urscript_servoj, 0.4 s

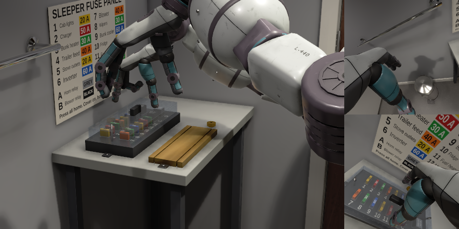R joints 30 12 16 93 1 -82 7, 722 -471 933, 2 0 -100, 91 -42 1, 70, tips 21 -3 154, 26 123 155, 7 53 104. L joints 68 28 -61 109 34 -95 62, 681 5 1100, 0 0 -100, -100 0 0, 119, tips 21 13 152, 30 -130 154, 6 -130 154. Torso joints 569. Base. Camera 625 1117 1408, 0 -95 -31, -100 1 -1
servoj([0.5287, 0.2120, 0.2785, 1.6314, 0.0115, -1.4286, 0.1258]) # right
rq_move(104) # right
set_thumb([0.021, -0.003, 0.154]) # right
set_index([0.026, 0.123, 0.155]) # right
set_middle([0.007, 0.053, 0.104]) # right
servoj([1.1781, 0.4900, -1.0691, 1.8976, 0.5980, -1.6563, 1.0907]) # left
rq_move(0) # left
set_thumb([0.021, 0.013, 0.152]) # left
set_index([0.030, -0.130, 0.154]) # left
set_middle([0.006, -0.130, 0.154]) # left
set_torso([0.569])
set_base([0.000, 0.000, 0.0000])

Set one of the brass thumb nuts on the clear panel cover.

rq_move(77) # right
set_thumb([0.022, -0.013, 0.152]) # right
set_index([0.023, 0.130, 0.153]) # right
set_middle([0.008, 0.054, 0.094]) # right
set_base([0.000, 0.000, 0.0001])
